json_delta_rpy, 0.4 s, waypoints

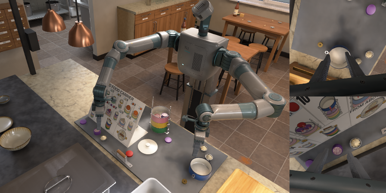R 796 -211 94, 8 -7 -99, 61 80 -1, 62. L 602 380 180, 0 1 -100, -87 -50 0, 49. Base. Camera 1393 709 1102, -60 -54 -59, -69 72 4

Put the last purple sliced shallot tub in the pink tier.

{"right": {"position": {"x": 10.9, "y": -8.2, "z": -59.4}, "rotation": {"roll": 0.0, "pitch": -0.6, "yaw": -1.0}}, "left": {"position": {"x": -0.4, "y": 0.0, "z": 0.2}}, "base": {"forward": 0.0, "left": -0.2, "turn_left": 0.0}}
